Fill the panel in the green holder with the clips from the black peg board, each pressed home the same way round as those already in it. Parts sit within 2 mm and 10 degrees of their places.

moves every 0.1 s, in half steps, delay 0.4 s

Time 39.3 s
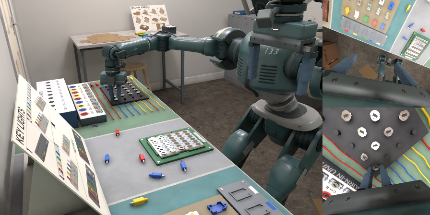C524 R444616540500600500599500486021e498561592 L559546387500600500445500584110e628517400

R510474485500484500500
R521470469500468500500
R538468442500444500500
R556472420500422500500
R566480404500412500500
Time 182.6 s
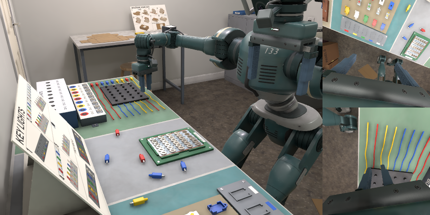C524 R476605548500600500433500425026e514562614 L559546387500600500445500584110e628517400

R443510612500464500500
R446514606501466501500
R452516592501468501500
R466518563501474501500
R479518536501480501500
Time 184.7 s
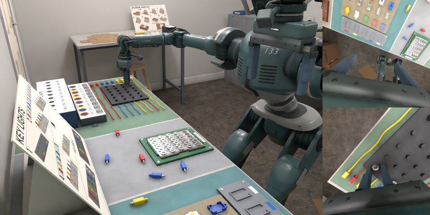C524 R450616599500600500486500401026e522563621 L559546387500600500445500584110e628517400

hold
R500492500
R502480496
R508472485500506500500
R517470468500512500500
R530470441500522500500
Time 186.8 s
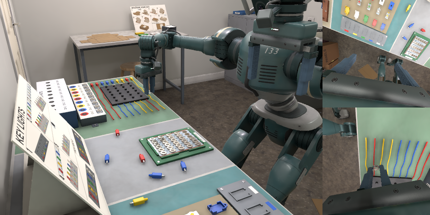C524 R485605530500600500422500438020e504561602 L559546387500600500445500584110e628517400

R556500387499536499500e479490379
R557504386499534501500
R557508386499534501500
R556512390497534500500
R551516400497534500500
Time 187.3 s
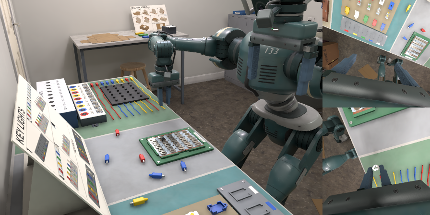C524 R501605499500600501406500467020e492558572 L559546387500600500445500584110e628517400

R545520411499534501500
R533522436499526501500
R519522462497516500500
R506518483499510499500
R500514494
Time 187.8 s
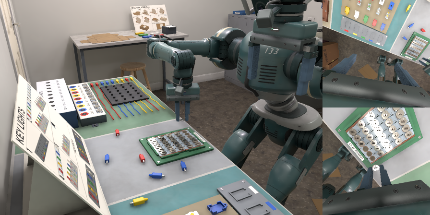C524 R518608466500600500400500502020e495558534 L559546387500600500445500584110e628517400

R500512500
R499510501
R499506501
hold
hold
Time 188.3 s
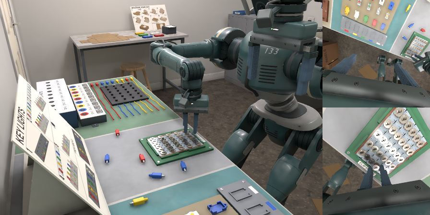C524 R522613458500600500401500514020e497560529 L559546387500600500445500584110e628517400

hold
R499504501
R499506501
R499508501
R500506500
R500504500
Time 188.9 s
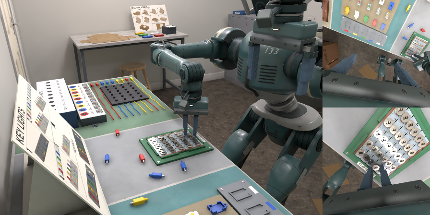C524 R522615458500600500401500514020e496561529 L559546387500600500445500584110e628517400

R500502500500500500510
R500502500500500500504
hold
hold
hold
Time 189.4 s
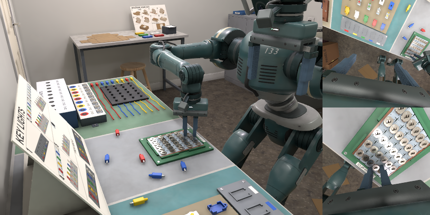C524 R522616459500600500401500514020e496561529 L559546387500600500445500584110e628517400

R497496500
R497490500
R500490500
R500494500
hold
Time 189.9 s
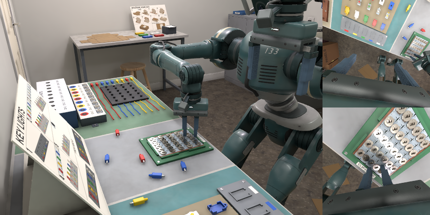C524 R522616459501600500401501514024e496561529 L559546387500600500445500584110e628517400

hold
R500500500500500500487
hold
hold
hold
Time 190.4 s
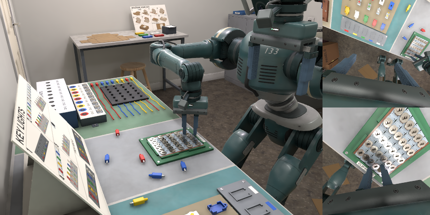C524 R522614459500600500401500514024e496561529 L559546387500600500445500584110e628517400

R500502500
R500508500
R500514500
R500518500
R500528500
hold
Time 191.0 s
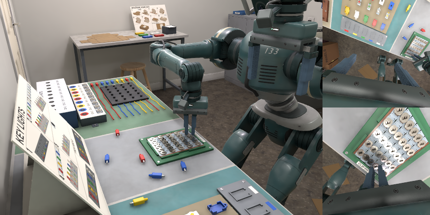C524 R522614459500600500401500514011e496561529 L559546387500600500445500584110e628517400

R501528501
hold
hold
R500504500
R498484504503500500515
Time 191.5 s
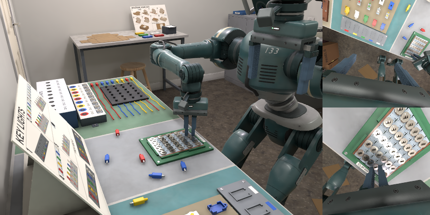C524 R522615459500600499401500514011e496561530 L560546387500600500445500584110e628517400

R492470515
R483464532
R466468557
R450472581
R442478599
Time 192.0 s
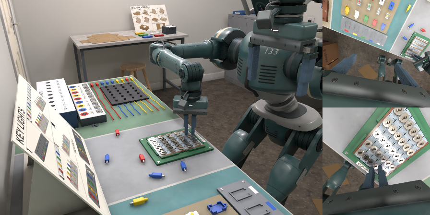C524 R521612460500600500401500514020e496560531 L559546387500600500445500584110e628517400

R437486606
R437494606
R437498609e508498616
R436500610
R436500607501500499500
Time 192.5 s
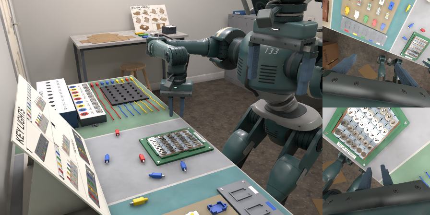C524 R507605483500600499401500514026e491558556 L559546387500600500445500584110e628517400

R437502609
R437502609
R436500607
R436500607
R436500610
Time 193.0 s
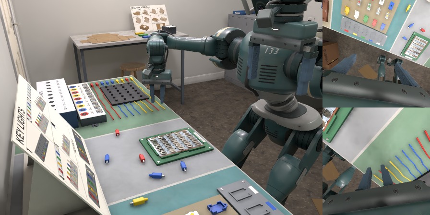C524 R490605513500600499401500514026e496559587 L559546387500600500445500584110e628517400

R437500609
R437500606503500500500
R437500609
R437502609
R437504609
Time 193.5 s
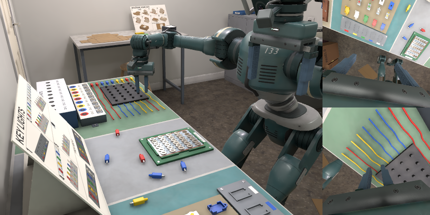C524 R474605540500600499401500514026e506561605 L559546387500600500445500584110e628517400

R437506606
R437510606
R442514599
R449516586
R463516560500500500500
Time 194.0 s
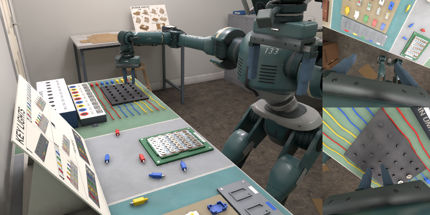C524 R454606573500600500401500514026e515562615 L559546387500600500445500584110e628517400

R478518532
R490516512
R496512504
R499506499
hold
